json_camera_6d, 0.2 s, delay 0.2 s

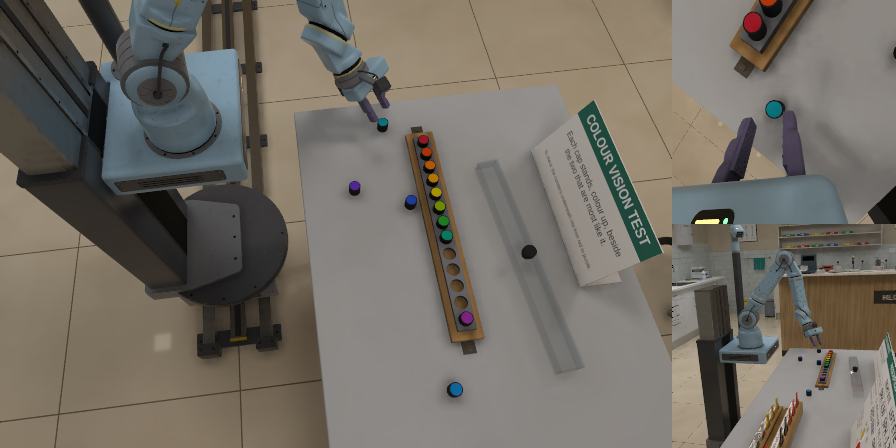R 79 -227 974, 49 64 59, -58 74 -33, 33. Base. Camera 837, -2 -42 -91
{"arm": {"position": [0.079, -0.227, 0.974], "rotation": [0.650, 0.185, -0.737, -0.584, 0.742, -0.329], "gripper": 0.033}, "base": [0.000, 0.000, 0.000]}

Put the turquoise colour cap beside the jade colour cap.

{"arm": {"position": [0.083, -0.218, 0.981], "rotation": [0.650, 0.185, -0.737, -0.585, 0.741, -0.329], "gripper": 0.033}, "base": [0.000, 0.000, 0.000]}
